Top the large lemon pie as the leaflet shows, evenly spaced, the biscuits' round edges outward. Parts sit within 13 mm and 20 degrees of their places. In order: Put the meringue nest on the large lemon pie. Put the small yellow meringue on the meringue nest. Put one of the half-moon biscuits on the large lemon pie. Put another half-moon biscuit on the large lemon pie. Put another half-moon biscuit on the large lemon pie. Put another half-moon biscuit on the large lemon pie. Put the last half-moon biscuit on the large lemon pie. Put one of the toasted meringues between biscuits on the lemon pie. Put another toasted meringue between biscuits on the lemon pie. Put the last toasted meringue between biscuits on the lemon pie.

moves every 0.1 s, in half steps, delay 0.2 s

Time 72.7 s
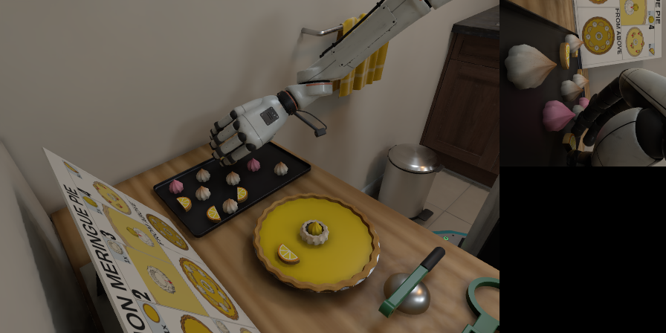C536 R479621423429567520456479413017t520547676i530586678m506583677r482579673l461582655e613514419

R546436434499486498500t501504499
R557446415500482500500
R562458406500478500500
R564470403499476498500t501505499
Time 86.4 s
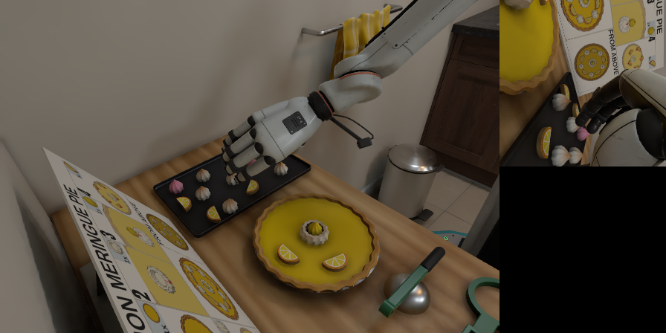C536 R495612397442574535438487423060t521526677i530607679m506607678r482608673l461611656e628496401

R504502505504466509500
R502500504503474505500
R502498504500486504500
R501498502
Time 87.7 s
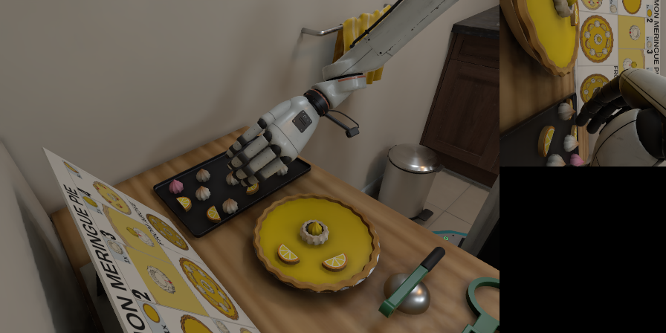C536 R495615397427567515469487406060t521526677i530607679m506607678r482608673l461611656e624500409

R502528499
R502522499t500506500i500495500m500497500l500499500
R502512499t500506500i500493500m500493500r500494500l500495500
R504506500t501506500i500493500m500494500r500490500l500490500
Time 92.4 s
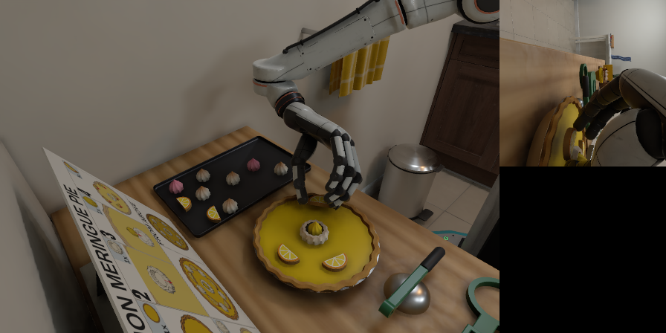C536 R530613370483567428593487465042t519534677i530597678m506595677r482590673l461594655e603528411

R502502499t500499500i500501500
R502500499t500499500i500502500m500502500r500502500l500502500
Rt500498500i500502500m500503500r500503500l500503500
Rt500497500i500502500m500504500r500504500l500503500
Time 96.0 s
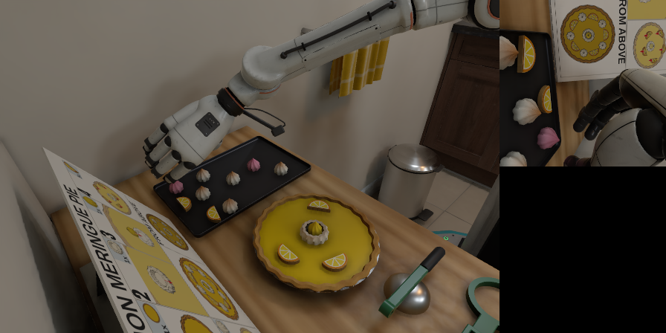C536 R452611398439571535453503412036t521538676i530595678m506595678r482596673l461599655e602528403

R503512496
R503528496
R503540496
R503538496501500502500
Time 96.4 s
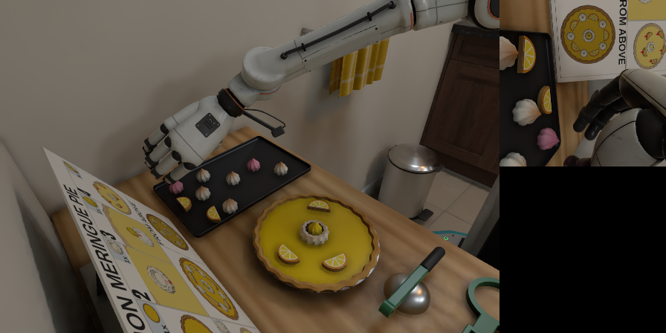C536 R452612397439571535453503412036t521538676i530595678m506595678r482596673l461599655e602528403

R503530496
R504520498
R510512498
R518504496
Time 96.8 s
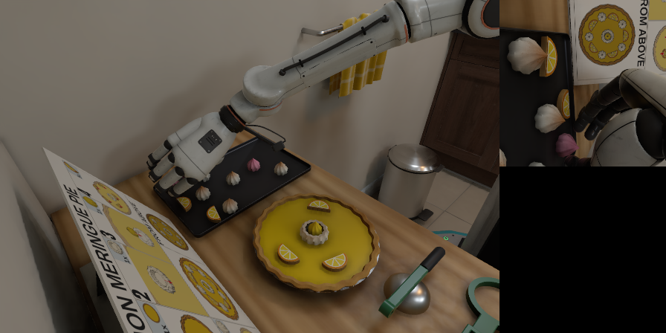C536 R451621396438570535453503412036t521538676i530595678m506595678r482596673l461599655e600532402

R522498494
R522498494
R522498494
R522498494
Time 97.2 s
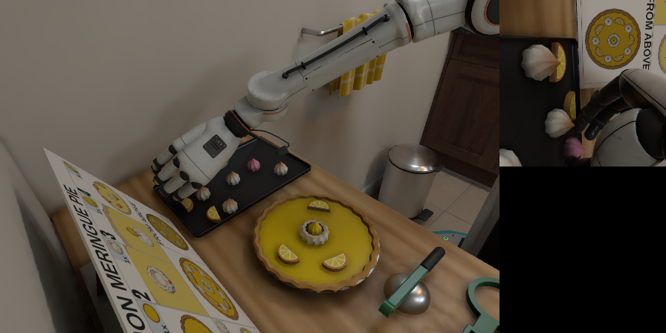C536 R454622395438570535453503412036t521538676i530595678m506595678r482596673l461599655e601530402

R522498494
R522498494
R514498498
hold
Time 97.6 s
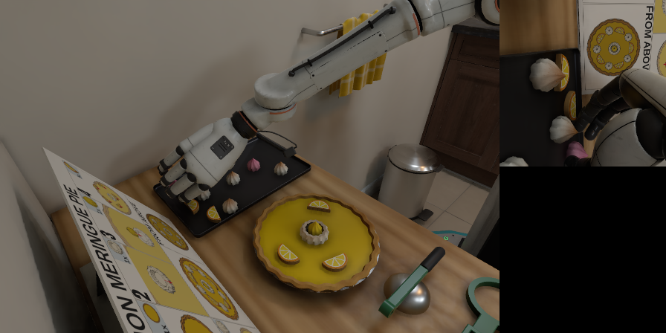C536 R458622394438570535453503412036t521538676i530595678m506595678r482596673l461599655e603526401

hold
hold
R504486500
R504474500
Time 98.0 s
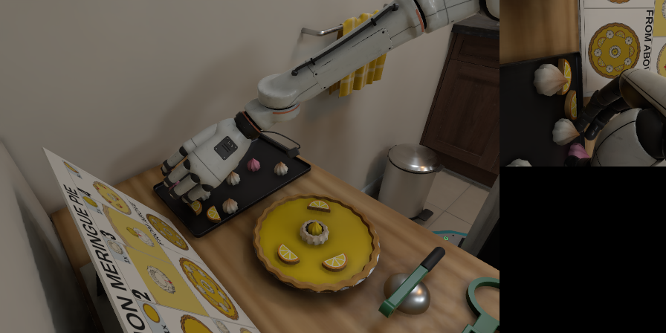C536 R459622394438570535453503412036t521538676i530595678m506595678r482596673l461599655e604524401

R504460498495502504500
R507458497492504506500t500502500i500498500m500498500r500498500l500497500
R508462494488506508500t501502500i500499500m500499500
R509474491485508510500t501508498i500496499m500497499
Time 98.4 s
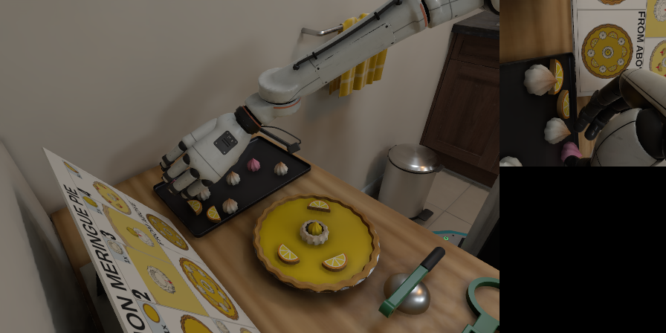C536 R460618393437570535453501412036t521538676i530595678m506595678r482596673l461599655e605522401

R509484491485510511500t500501500i501500500m500499500
R509488491488510512500t500505499i500497499m500498499
R508492489489512510500t501509498i500495499m500497499
R507494488491514509500t500497501i500502501m500500501
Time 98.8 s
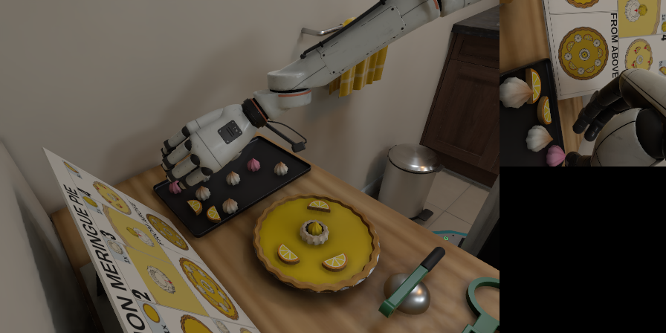C536 R461612392434569531448489416028t522543675i530592677m506592678r482594673l461596655e608517401

R507494486494514510500t500499501i500501501m500500501
R507496488495516509500t499493502i500503501m500502501
R506498488498518505500
R507500486500518504500
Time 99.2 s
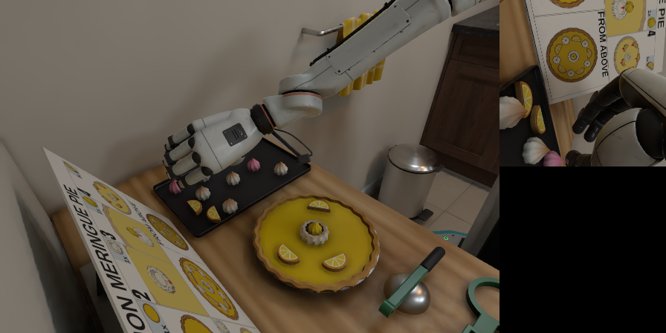C536 R461610389433566533441479422027t522544676i530592678m506592678r482594673l461596655e610515398

R507500486499520503500
R507500486499520503500t500499500
R507500486501520502500
R506500484502520499500
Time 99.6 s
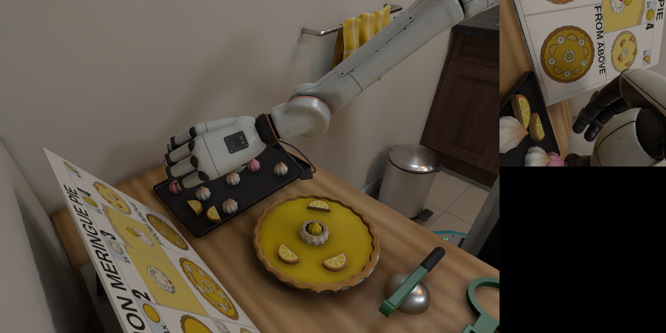C536 R462611387436565541431475432031t521541676i530593678m506593678r482594673l461596655e610515394

R504500485500520496500
R502500486499520494500
R502498486497518495500
R503500488497516495500
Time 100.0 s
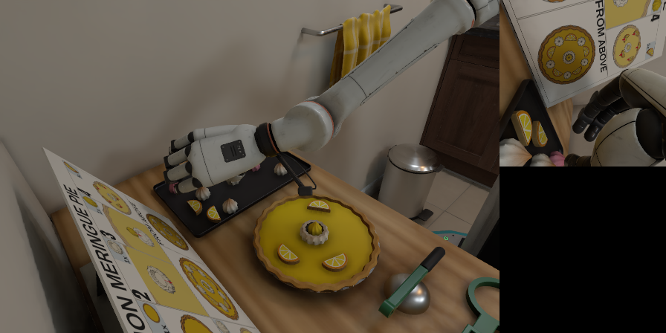C536 R463612385445566551420477445031t521540676i530593678m506593678r482594673l461596655e609517387

R502500490497512493500
R503500492497508495500
R503496496499506498500
hold
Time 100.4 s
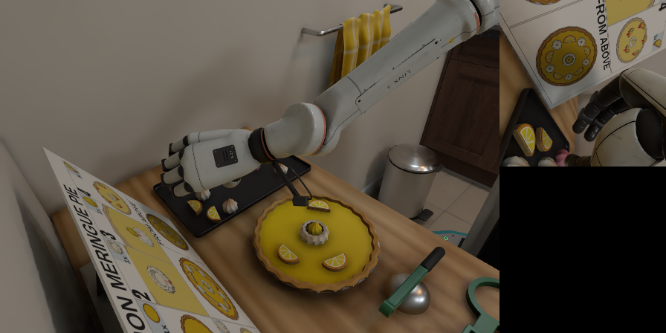C536 R464613383454570555414480454031t521540676i530593678m506593678r482594673l461596655e609518385

hold
hold
R502512499
R502530499498498501500
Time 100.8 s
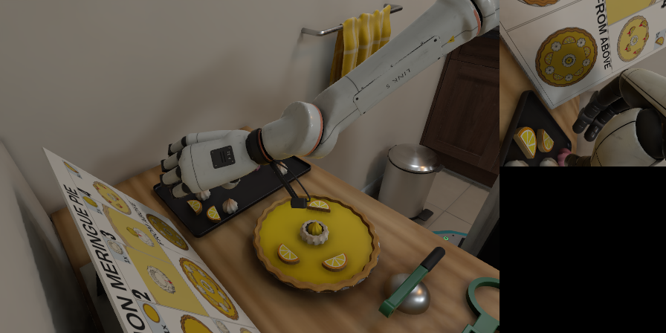C536 R464613383456570556412481456031t521540676i530593678m506593678r482594673l461596655e609519384

R500538500
R501536502500498500500
R503528501
R503522501t500502500i500498500m500496499r500497500l500498500
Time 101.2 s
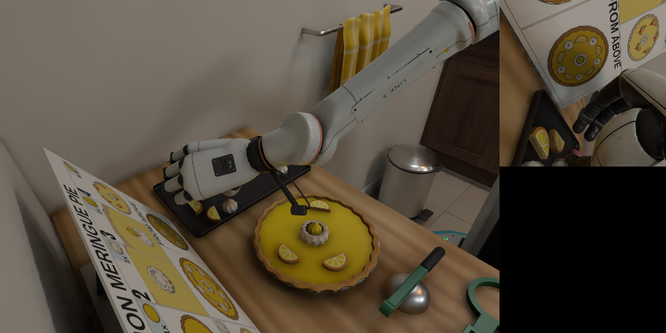C536 R464618382456571555413480455031t521540676i530593678m506593678r482594673l461596655e607522384

R503510501t500504500i500495500m500494499r500495500l500495500
R503508501t501504500m500495500r500495500
Rt502504500i500495500m500496500r500495500l500496500
Rt503503500i500495500m500496500r500495500l500496500
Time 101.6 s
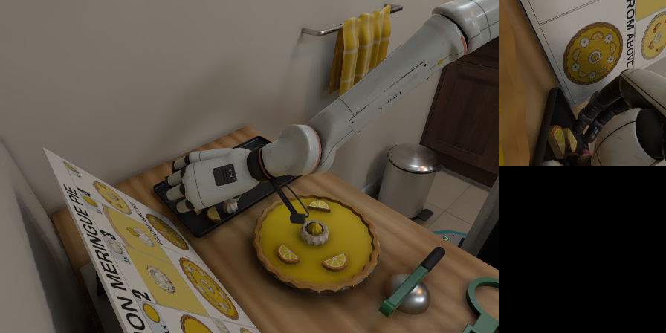C536 R464623382456571555413481455027t519542676i530591678m506589678r482591673l461594655e605524384

Rt503503500l500496500
Rt503500500i500499500
Rt503503499i500498499m500501500r500496500l500495500
R503500501t503504499m500501500
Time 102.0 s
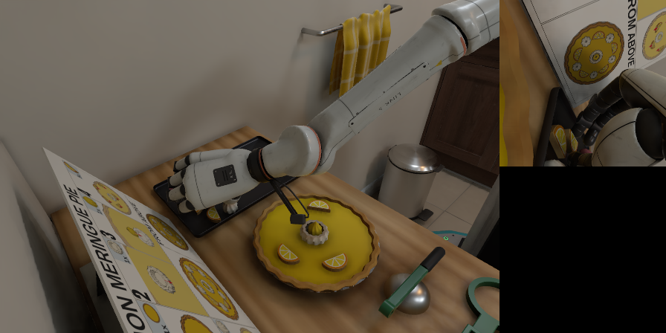C536 R464623383456570555413481455018t518545676i530585678m506584678r482585673l461588655e605524384

R503494501t503505499i500497499m500500499r500496500l500496500
R504488500m500499500
R504478500498498501500t502502500
R510468498498492501500t501502500
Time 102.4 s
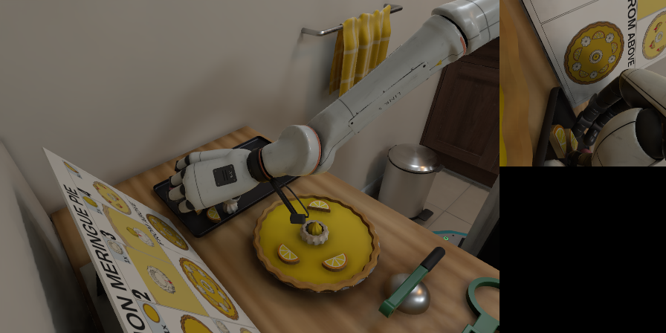C536 R464623383456571555413481455018t519546676i530586678m506584677r482581673l461583655e605524384

R516462497500486500500
R523468498500480500500t500503500
R523476498500478500500
R523484498500480500500
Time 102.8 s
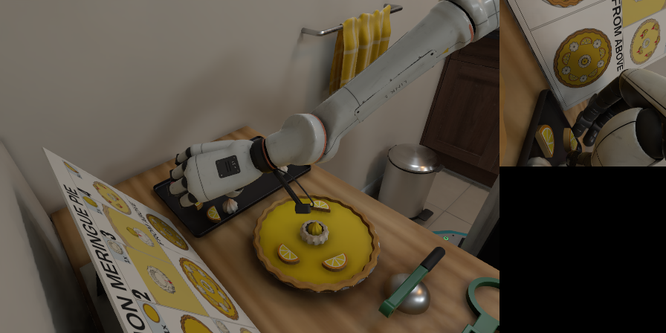C536 R465618382452571552416480450018t520546676i530585678m506584678r482580673l461582655e608519385

R521488499499482498500t500505499i500496500m500499500r500499500l500499500
R520492499499482498500t500506499
R518490500500482500500i499495499m500498500r500499500l500498500
R520490499499482498500t501506499m500498500r500498500
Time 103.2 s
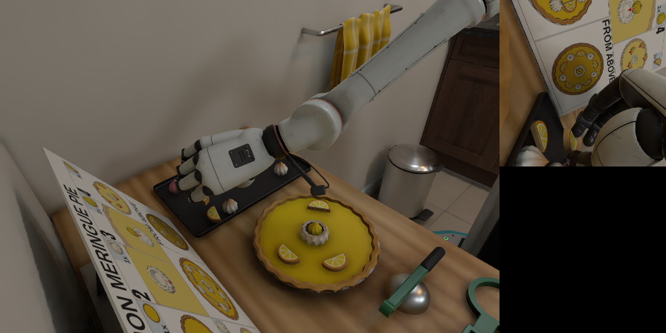C536 R469614380445570544425480437017t520546677i530585678m506583678r482579673l461582655e612512389

R519488498499482498500t501504499
R521490497500480500500t501503499i500496499
R521490497500478500500t501502499m500501500
R525490497497476499500
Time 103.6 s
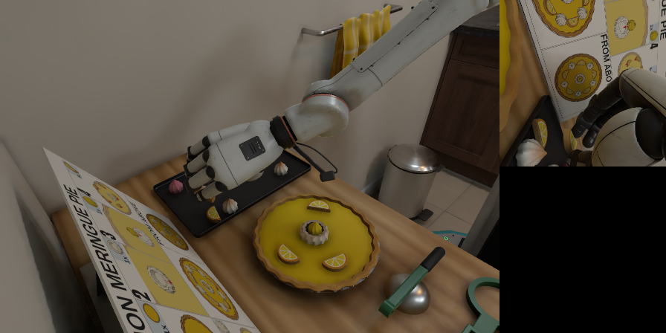C536 R472612379439570536434481427015t519547677i530585679m506581678r482577673l460580655e615509393

R529488495497470499500
R531488494499466498500
R536488492499458498500t501504499
R544488490499450498500t501505499m500499500
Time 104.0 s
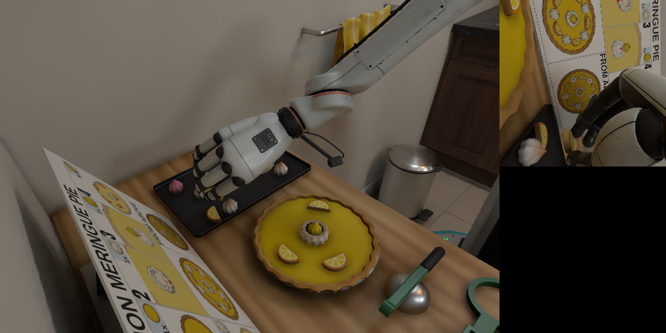C536 R477610378433570524449480416016t519546677i530585679m506582678r482577673l460580655e617506397

R549488492499444498500i500496499
R551490491499442498500
R548492490499442498500
R546494489499442498500t501503500
